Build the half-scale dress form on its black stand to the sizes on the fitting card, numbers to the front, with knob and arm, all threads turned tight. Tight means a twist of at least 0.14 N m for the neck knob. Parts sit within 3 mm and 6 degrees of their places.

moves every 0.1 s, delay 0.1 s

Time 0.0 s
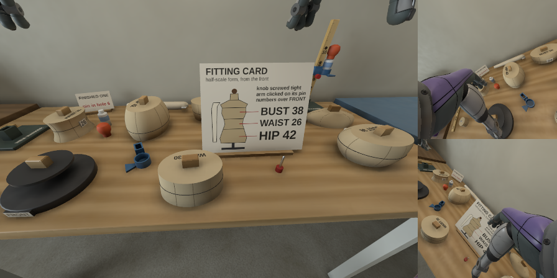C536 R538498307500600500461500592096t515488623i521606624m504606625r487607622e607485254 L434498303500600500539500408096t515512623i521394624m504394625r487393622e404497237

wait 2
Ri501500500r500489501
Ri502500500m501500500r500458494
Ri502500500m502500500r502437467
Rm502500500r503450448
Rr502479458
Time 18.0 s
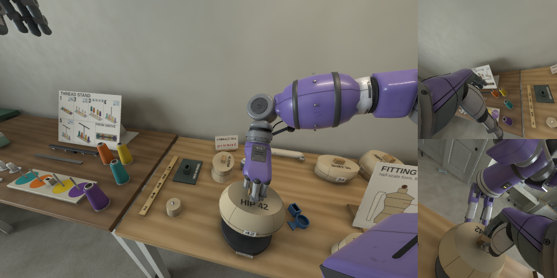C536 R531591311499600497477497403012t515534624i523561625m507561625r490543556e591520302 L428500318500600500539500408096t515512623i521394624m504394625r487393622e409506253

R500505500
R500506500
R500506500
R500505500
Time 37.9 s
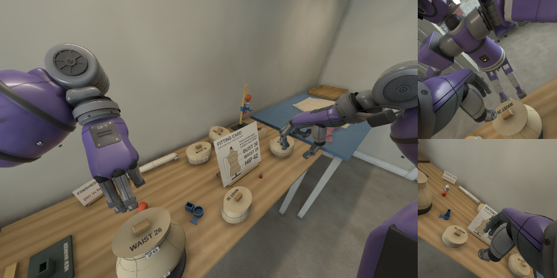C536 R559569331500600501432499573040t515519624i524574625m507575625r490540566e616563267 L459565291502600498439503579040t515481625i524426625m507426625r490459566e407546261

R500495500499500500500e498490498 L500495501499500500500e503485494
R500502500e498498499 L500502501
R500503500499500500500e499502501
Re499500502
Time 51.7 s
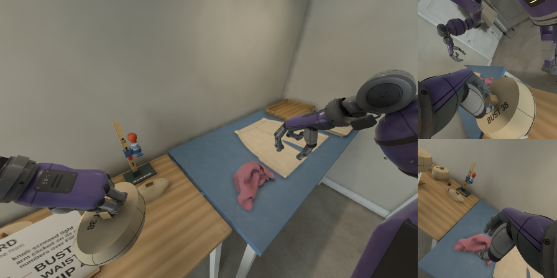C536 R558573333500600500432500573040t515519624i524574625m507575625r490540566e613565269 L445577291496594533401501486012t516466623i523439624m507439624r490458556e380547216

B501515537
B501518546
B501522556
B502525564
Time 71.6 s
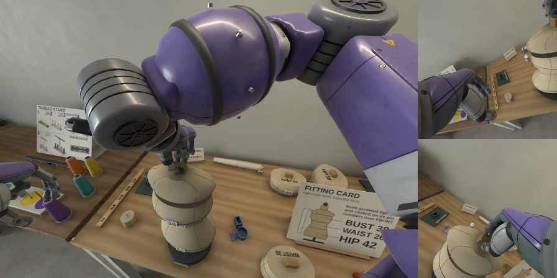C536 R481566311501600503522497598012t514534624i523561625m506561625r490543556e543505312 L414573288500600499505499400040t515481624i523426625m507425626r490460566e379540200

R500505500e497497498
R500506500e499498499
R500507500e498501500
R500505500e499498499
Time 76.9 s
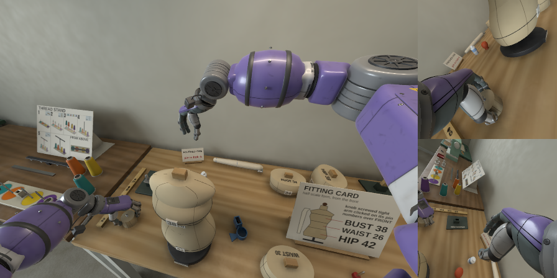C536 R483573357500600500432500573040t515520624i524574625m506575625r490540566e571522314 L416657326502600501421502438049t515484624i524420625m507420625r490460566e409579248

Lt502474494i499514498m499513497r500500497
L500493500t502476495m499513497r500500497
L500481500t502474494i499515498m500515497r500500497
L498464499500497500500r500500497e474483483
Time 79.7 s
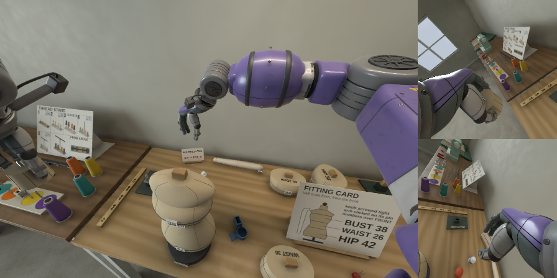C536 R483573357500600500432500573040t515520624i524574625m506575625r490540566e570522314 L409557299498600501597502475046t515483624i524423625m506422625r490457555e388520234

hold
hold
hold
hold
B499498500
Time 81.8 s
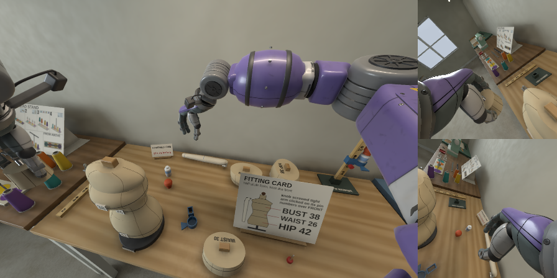C536 R483573357500600500432500573040t515520624i524574625m506575625r490540566e570522314 L410557299498600501597502474046t515483624i524423625m506422625r490457555e387520234

B474462499
B475464500
B477467500
B479469500
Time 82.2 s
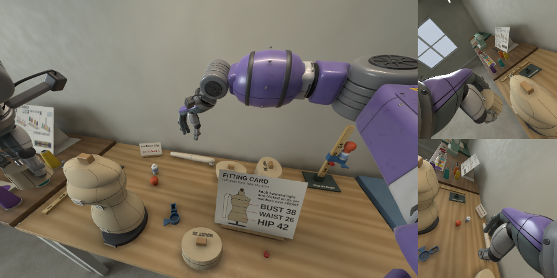C536 R483573357500600500432500573040t515520624i524574625m506575625r490540566e570522314 L410557299498600501597502474046t515483624i524423625m506422625r490457555e388520234

B482473500
Lt503473494i497514497 B484477500
B487481500
B489484500
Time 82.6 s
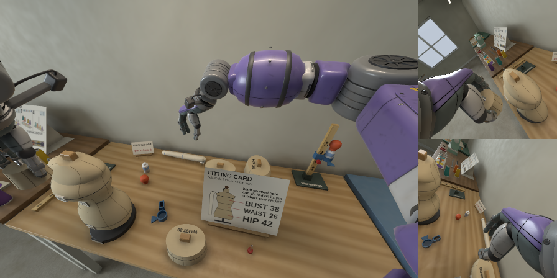C536 R483573357500600500432500573040t515520624i524574625m506575625r490540566e570522314 L410557299498600501597502474046t516483624i523423625m506422625r490457555e388520234

B492488500
B495493500
hold
hold
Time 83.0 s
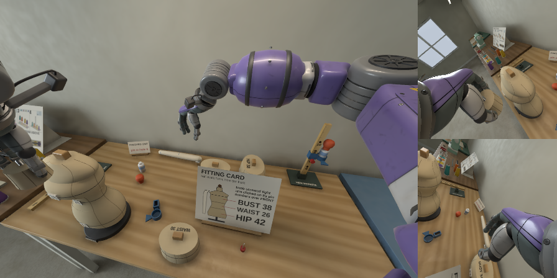C536 R483573357500600500432500573040t515520624i524574625m506575625r490540566e570522314 L410557299498600501597502474046t516483624i523423625m506422625r490457555e387520234

hold
hold
hold
L496500508500498500500t501472493e503494503
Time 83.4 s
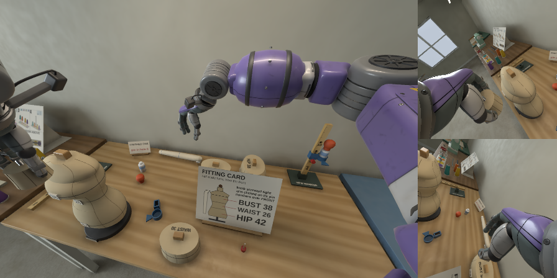C536 R483573357500600500432500573040t515520624i524574625m506575625r490540566e570522314 L410557299498600501597502474046t516483624i523423625m506422625r490457555e388520234

L490500518500495500500e507488508
L485499528500489500500e514484518
L482498534500482500500e521482527
L481496537500476500500e527480533
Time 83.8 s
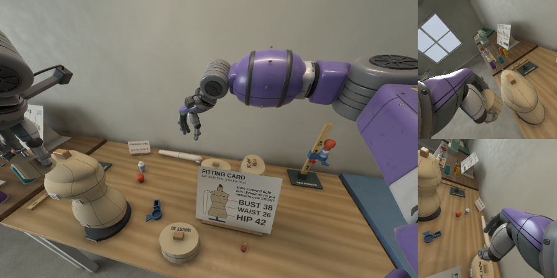C536 R483573357500600500432500573040t515520624i524574625m506575625r490540566e571522314 L404556309498600500599502489046t516483624i523423625m506422625r490457555e393514241

L481497537500474500500e532482535
L480500537500475500500e535488537
L480501536501479501500e537496538
L485505527501486501500t500472494i499514498
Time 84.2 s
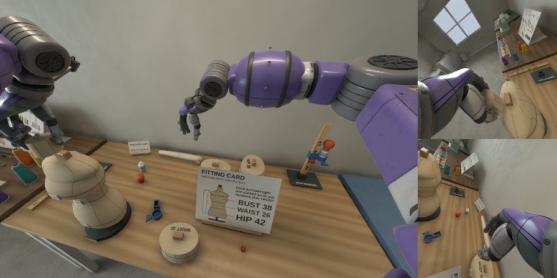C536 R483574357500600500432500573040t515520624i524574625m506575625r490540566e570522314 L396556324499600499597501523046t516483624i523423625m506422625r490457555e407509256

L492509517501493501500
L496513507
L499514502
L500510500
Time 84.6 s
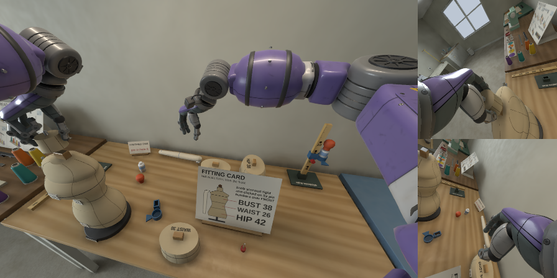C536 R483573357500600500432500573040t515520624i524574625m506575625r490540566e571522314 L394561328498600499596502529046t514483625i523423625m506422625r490457555e410513261

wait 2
Lt502473494i499512498
hold
L499502501501499500500
L498503502502498501500
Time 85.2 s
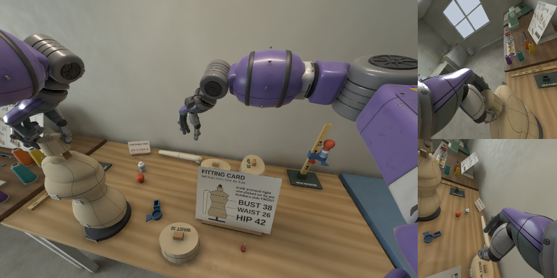C536 R483573357500600500432500573040t515520624i524574625m506575625r490540566e571522314 L394562328498600500596502529046t514483625i523423625m506422625r490457555e410513261

L498505502t503472493i499513497
L500506501
L500506500
L500506500
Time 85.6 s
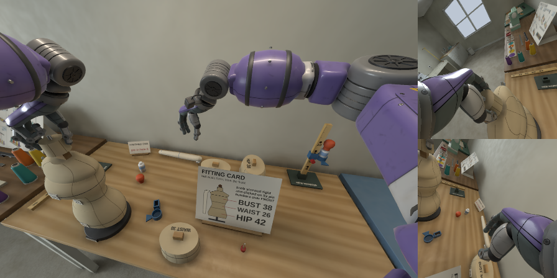C536 R483573357500600500432500573040t515520624i524574625m506575625r490540566e571522314 L393564329497600501595502531046t515483625i524423625m506422625r490457555e410515261

L500506500
L500506500
L500506500
L500506500
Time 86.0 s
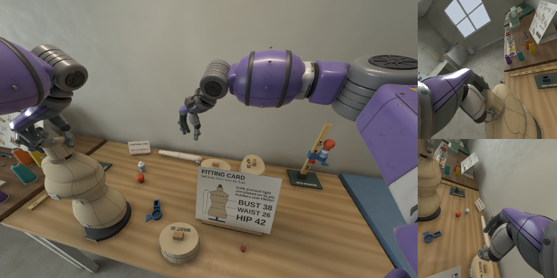C536 R483573357500600500432500573040t515520624i524574625m506575625r490540566e571522314 L393566329497600501595502531046t515483625i524423625m506422625r490457555e409516261

L500506500
L500506500
L500506500
L500505500
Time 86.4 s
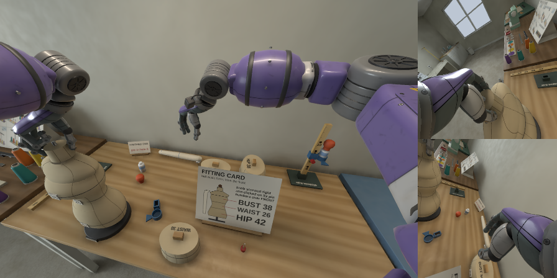C536 R483573357500600500432500573040t515520624i524574625m506575625r490540566e571522314 L393569329497600501595502531046t515483625i524423625m506422625r490457555e409517261

hold
hold
R510507502t500494500i500505500m500505500 Lt501484497i499507499m500508498
R522515503500501500500t500493500i500507500m500507500 L500501500500501500500t500499500i500501500m500501500
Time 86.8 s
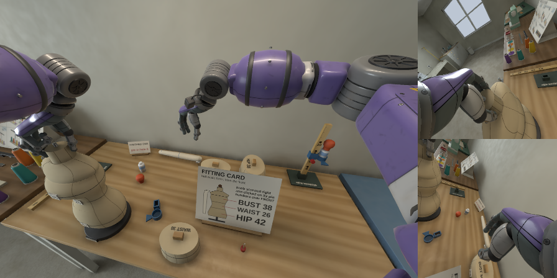C536 R483573357500600500431500573040t515520624i524574625m506575625r490540566e572523314 L393569329497600501595502531046t515483624i524423625m506422625r490457555e409517261

R539527504500504500500 L500500500t500501500i500499500m500499500
R551533505500507500500 L500498500500500500500t500501500i500498500m500498500
R559535505500511500500e542515479 L500489500t500501500i500498500m500498500
R561531505500514500500 L501477500t500502500i500497500m500497500
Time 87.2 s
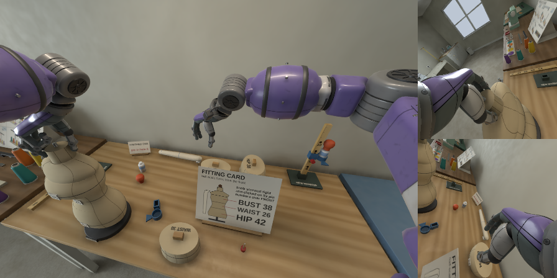C536 R500585359500600500437500577053t515513624i524581625m506581625r490540566e586529308 L393569329498600501595502530050t515486625i524421625m506420625r490457555e409517261

R563527506500517500500 L500460498500505500500t500508500i500493500m500493500r500501503e502478492
R562524507500518500500 L500450494500512500500t500508500i500493500m500493500r500501505e497471484
R562521509500519500500 L500453487500521500500r500501506
R561520511501520500500 L500465480500528500500t500502500r500501506
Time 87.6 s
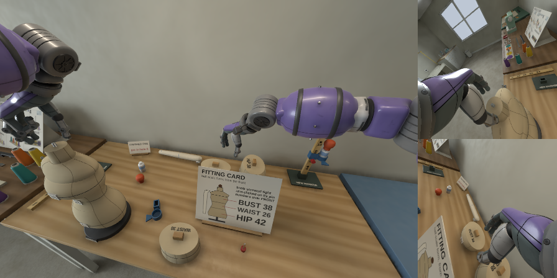C536 R526596362500600500457500590053t515513624i524581625m506581625r490540566e600534298 L393552327498600502598502520064t515493625i524414625m506413625r490458559e407506255

R559523512500521500500 L500484474499532499500r500501505
R558523514501521500500 L499491471499534499500r500501504
R558525514501520499500 L500500471499536499500e467504448
R557527514500520499500 L501504472500536499500e471509449
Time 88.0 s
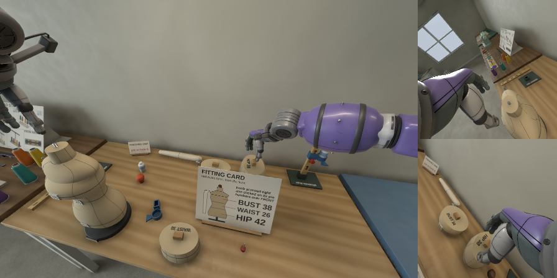C536 R550605368499600501485499599053t515513624i524581625m506581625r490540566e607539291 L393545317499600502596502474066t515494625i524413625m506412625r490460565e393505235

R556532515500519499500 L501507472499536499500e474515450
R554536515501517500500 L500507473499536500500
R550544514501515500500 L500510474499536500500
R543549513501513500500e488509514 L500509474499535499500
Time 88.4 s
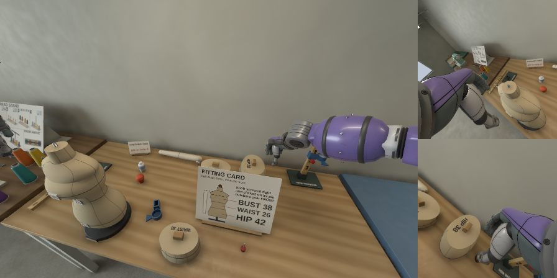C536 R573619374500600501512499599053t515513624i524581625m506582625r490540566e607542291 L394548305499600501570502429066t515494625i524413625m506412625r490460566e384513214

R532556510500509499500 L500510472499535499500
R520556507501505499500 L500510469499534500500
R509548502 L500510465499532500500
R502534500500501500500 L501509462500528500500
